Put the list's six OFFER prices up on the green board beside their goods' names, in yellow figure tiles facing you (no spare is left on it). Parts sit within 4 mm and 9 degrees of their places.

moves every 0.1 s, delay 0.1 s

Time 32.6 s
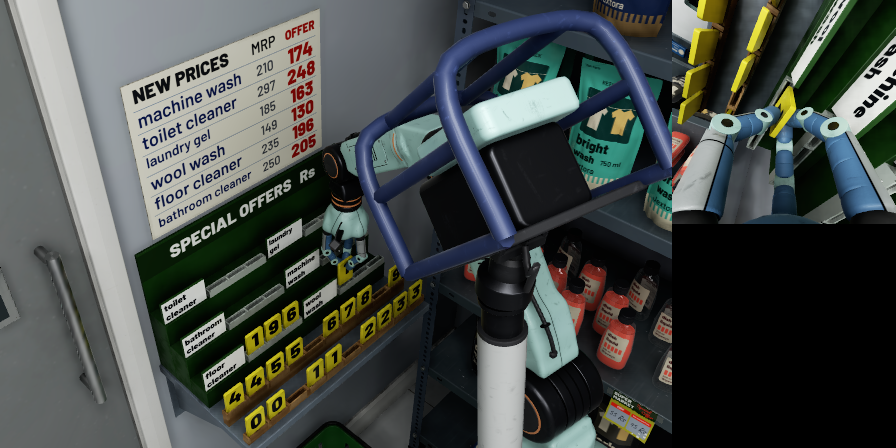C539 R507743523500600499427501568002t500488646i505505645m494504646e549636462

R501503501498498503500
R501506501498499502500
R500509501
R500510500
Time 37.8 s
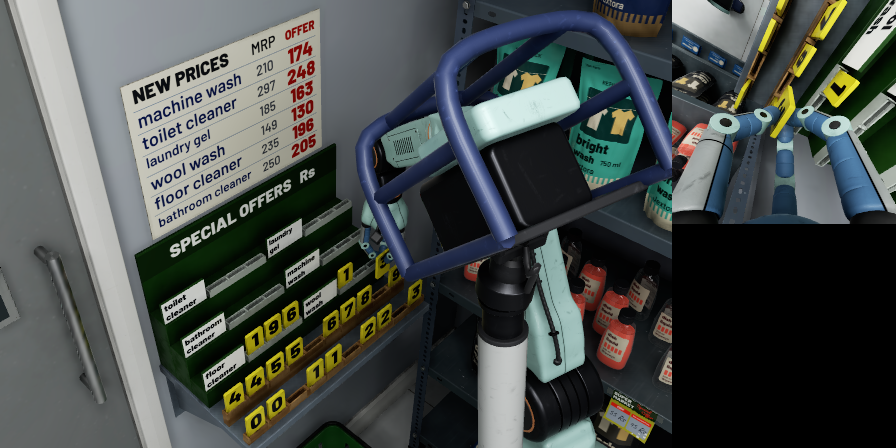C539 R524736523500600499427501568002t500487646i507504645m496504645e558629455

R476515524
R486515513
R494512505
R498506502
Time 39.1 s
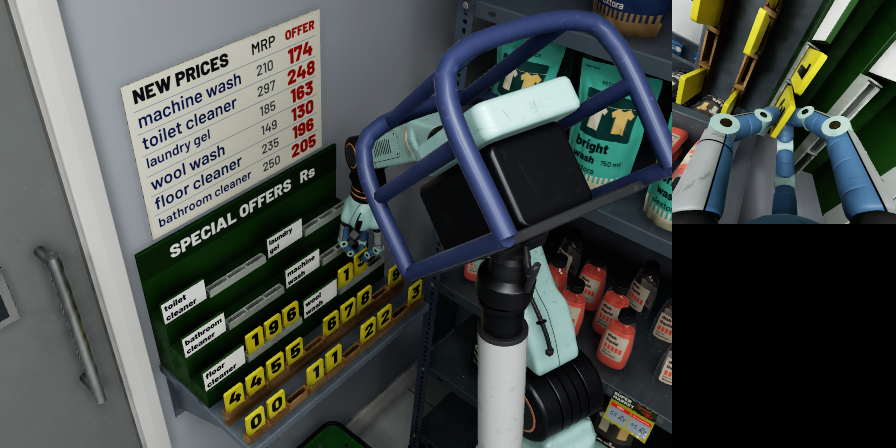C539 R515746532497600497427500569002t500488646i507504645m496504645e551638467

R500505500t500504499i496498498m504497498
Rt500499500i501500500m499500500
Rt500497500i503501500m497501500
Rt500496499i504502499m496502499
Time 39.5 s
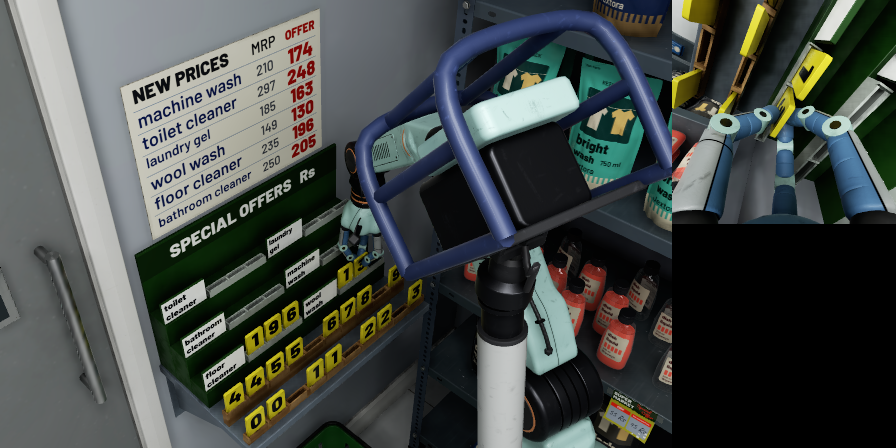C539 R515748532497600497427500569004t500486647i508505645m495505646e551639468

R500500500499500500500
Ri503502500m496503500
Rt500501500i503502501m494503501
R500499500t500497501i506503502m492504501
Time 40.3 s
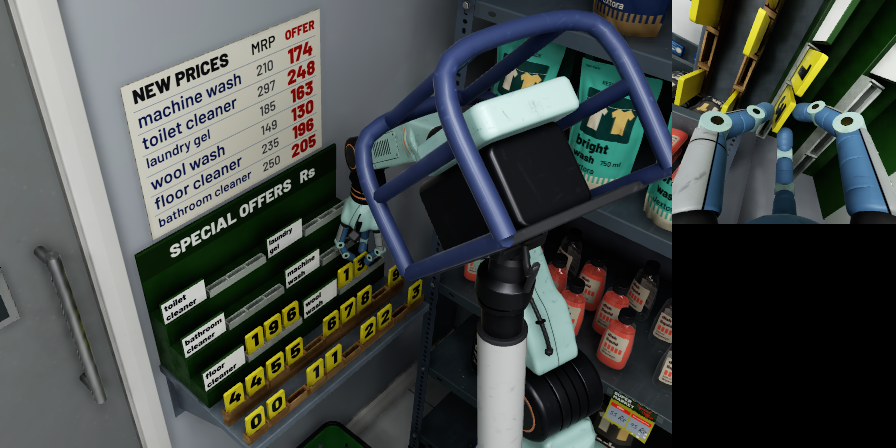C539 R515745532497600496427500569023t500480647i517510646m483510646e551638467

R487485474501500499500
R481492462
R477497454
R475501452
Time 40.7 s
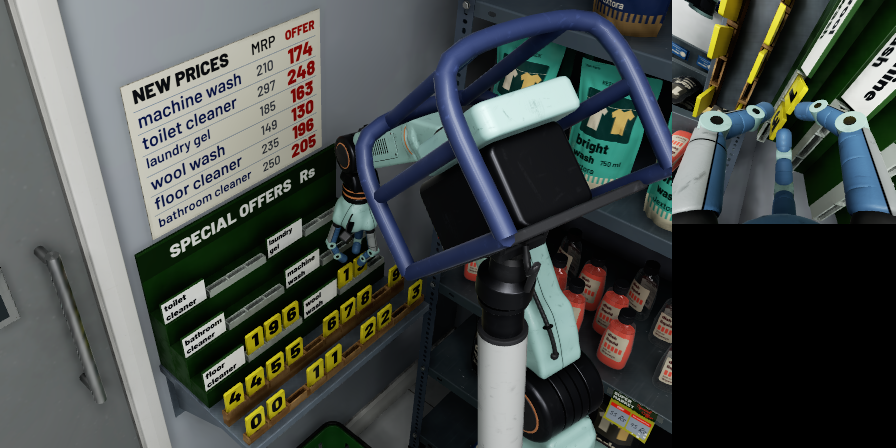C539 R510739521498600498428500569025t500479647i518511646m482510646e552633459

R475503451500500499500
R475503451
R476504451
R476505451
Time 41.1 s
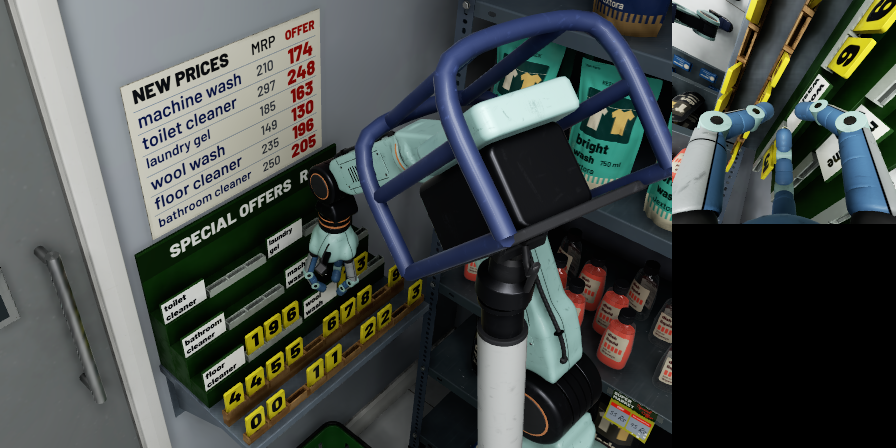C539 R500740500499600499428500569026t500479647i518511646m482510646e551629449

R476505452499500500500
R476506452499500499500
R475507452500500499500
R475507452
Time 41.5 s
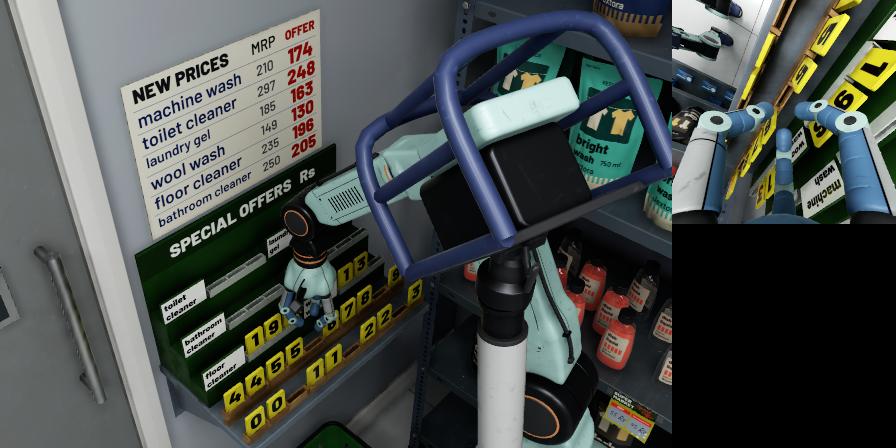C539 R490742479500600499428501569026t500479647i518511646m482510646e549627442

R476508453
R478510455
R481512461500500500500
R485513471500500499500
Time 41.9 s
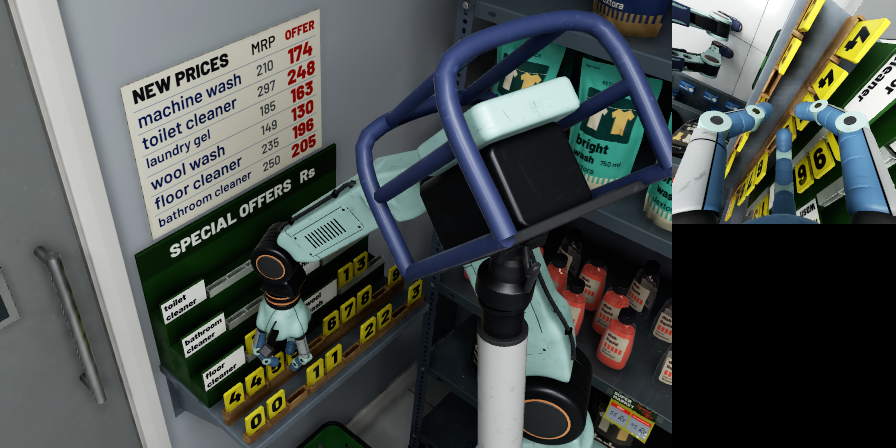C539 R479746458501600500428501569026t500479647i518511646m482510646e544628438

R491513483
R496511493
R499506498
hold
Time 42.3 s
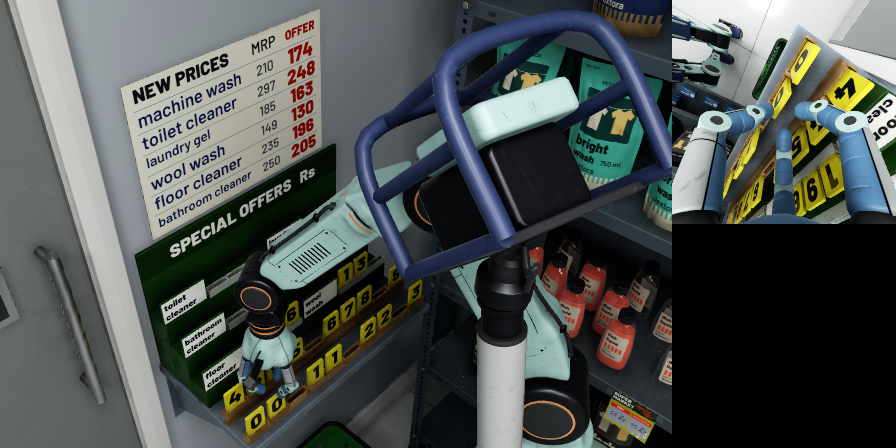C539 R475751450502600500428501569026t500479647i518511646m482510646e538631436

hold
R500506501
R501512501500499501500
R501514500
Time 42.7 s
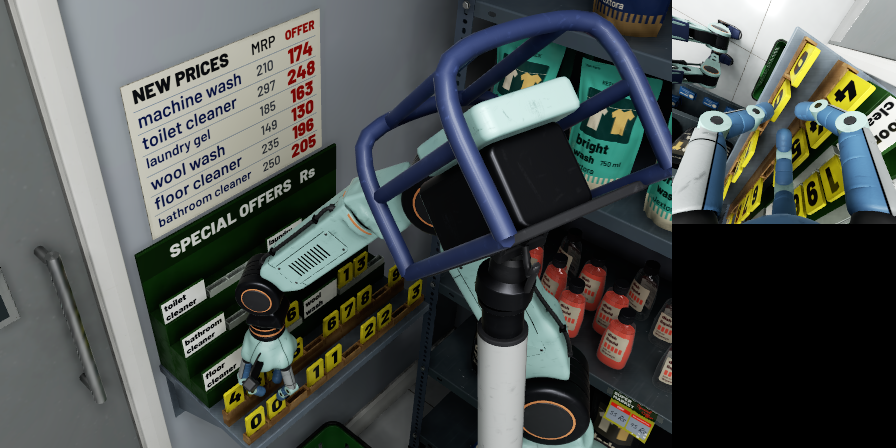C539 R475752449501600500428501569026t500479647i518511646m482510646e537631436

R500512500t500506499i496498500m503498500
R499508500
R500505500t500505500i496498500m504498500
R501503500t500504500i496498500m504498500
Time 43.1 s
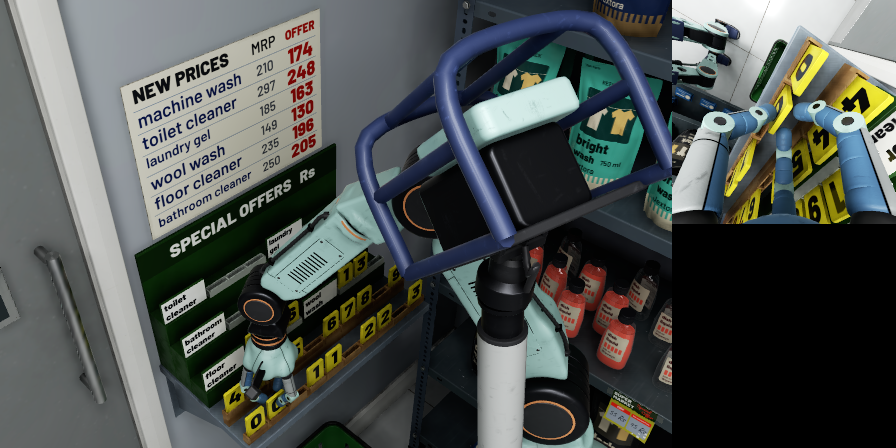C539 R475757450501600500427501568019t500484646i516509646m484509646e535633437

Rt500504500i496498500m504498500
Rt500504500i496497500m504498500
Rt500499500i496497500m504497500
Ri496497500m504497500
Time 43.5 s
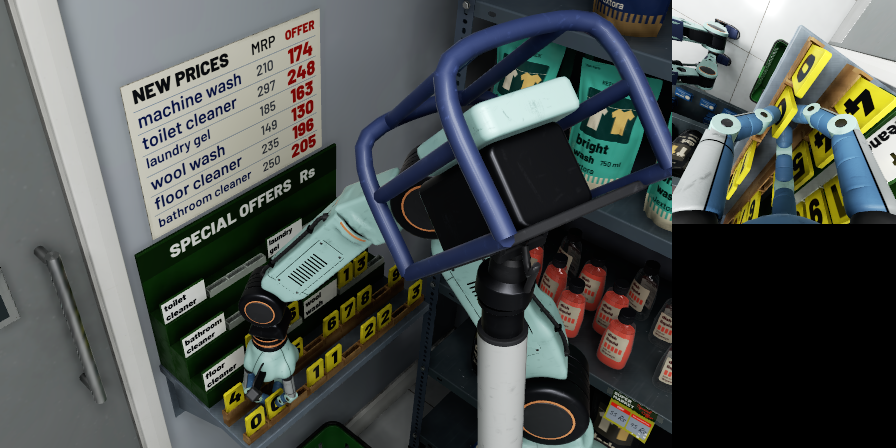C539 R475758449501600500427501568011t500488647i512507647m488508647e535633437

R499499500i495497500m505497500
R499493500i495497500m505497500
R500485501i494496499m503498499
R502473504t500507497i494496495m506496495
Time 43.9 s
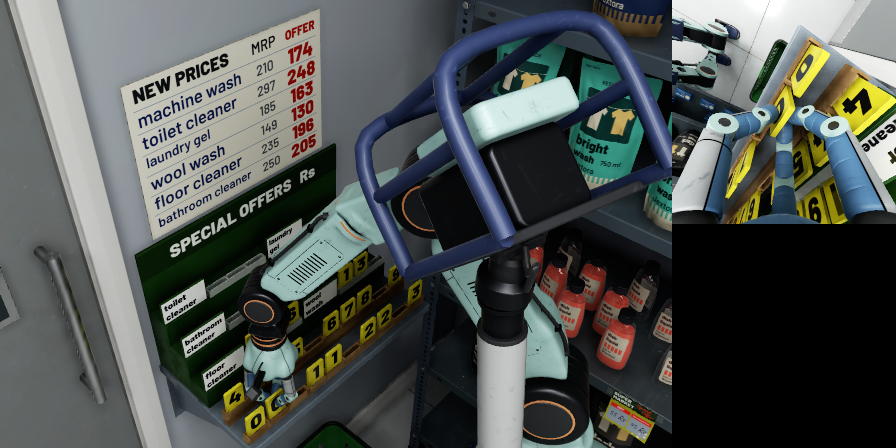C539 R475757450501600500427501568006t500485647i508505648m492505647e535633437

R503465510t500512495i488492491m512492491
R508464522t500515492i484490487m517490488
R514468533
R520472540t500514493
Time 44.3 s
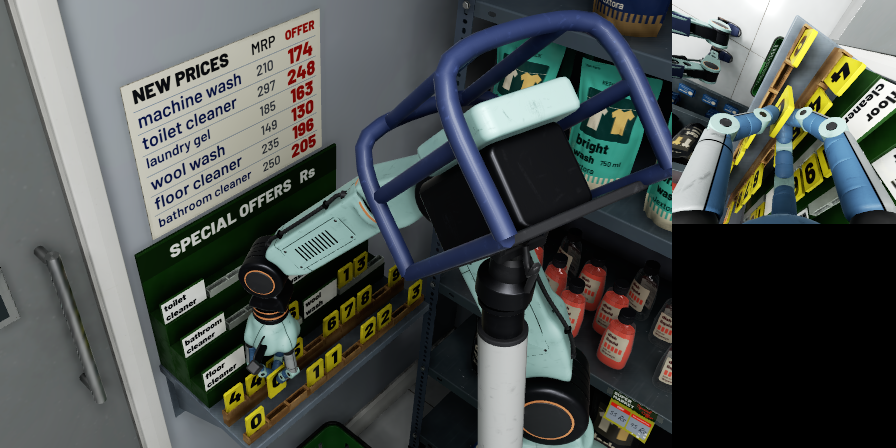C539 R477744454500600500427500568002t500487646i506504646m494504646e543628436

R524476542i484490489
R525479543500500500500
R525481543
R525482543
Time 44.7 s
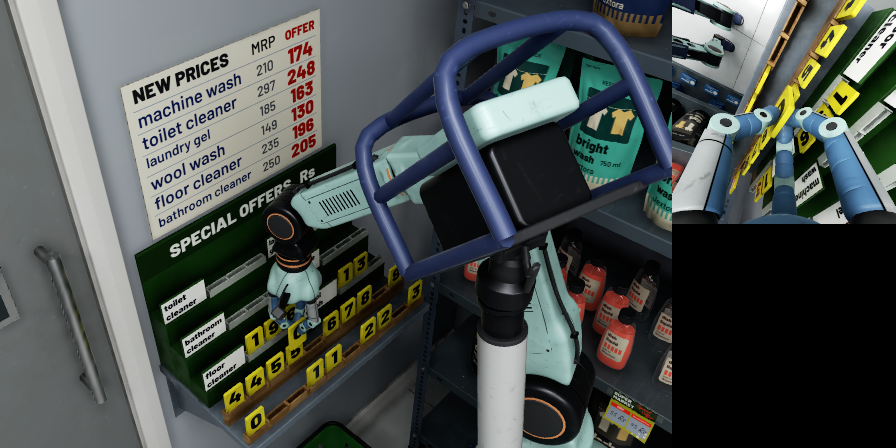C539 R486732473500600499427501568002t500487646i505504646m494504646e552625438

R526483544500500500500
R527484543
R528485545
R527486545
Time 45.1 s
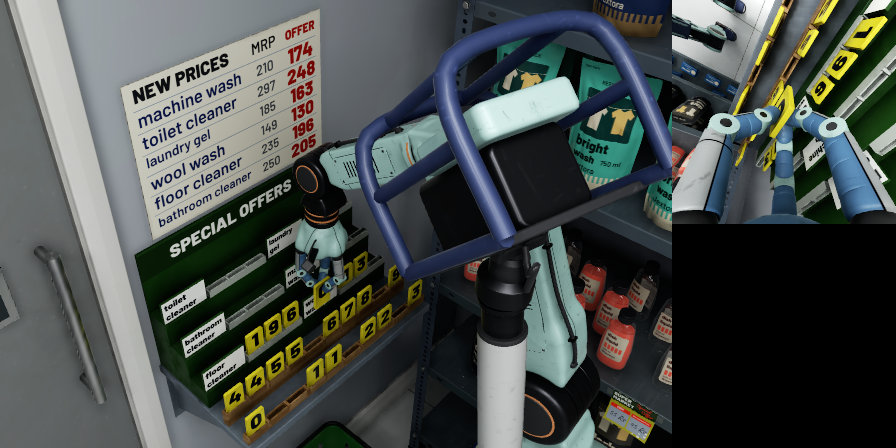C539 R497725492499600498427501568002t500487646i505504646m494504646e557624441

R526487544
R527489545501500500500
R527492545
R527495547
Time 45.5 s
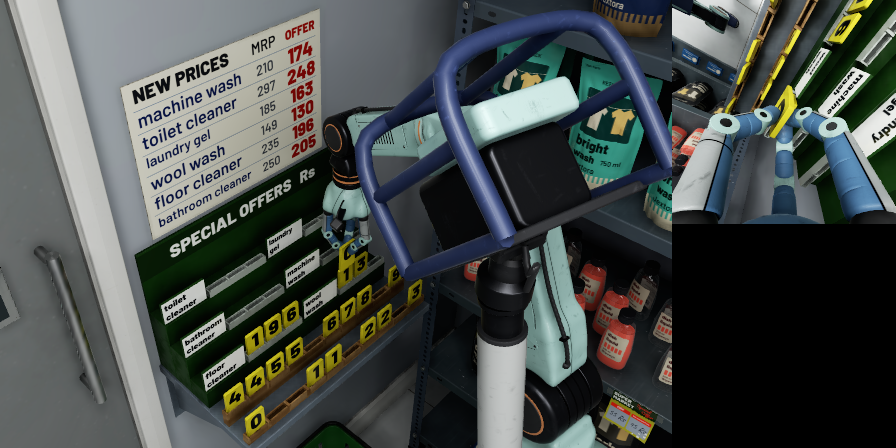C539 R509719511499600498427501568002t500487646i505504646m494504646e558626447

R526499546
R523509542
R518520537
R511533528
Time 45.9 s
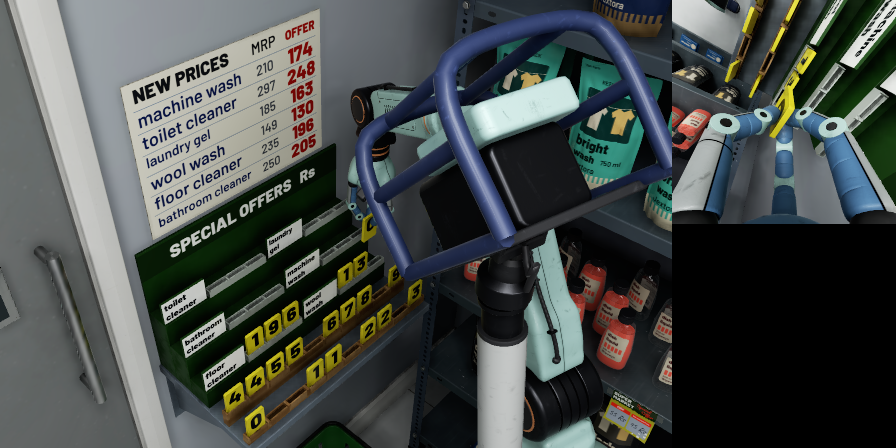C539 R520719531499600498427501568002t500487646i505504646m494504646e557630458

R506542518500500501500
R502541510
R500535504
R500525500
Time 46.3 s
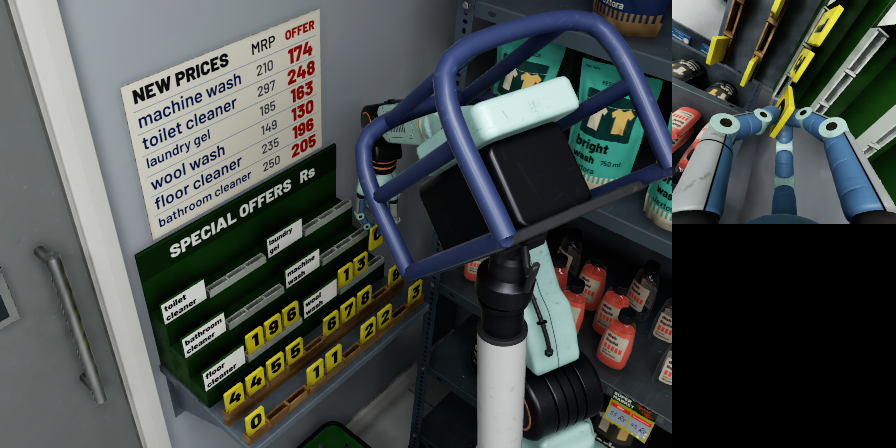C539 R523735540498600497427500568002t500487646i505504646m494504646e555637468

R500515499
R500507500
hold
hold
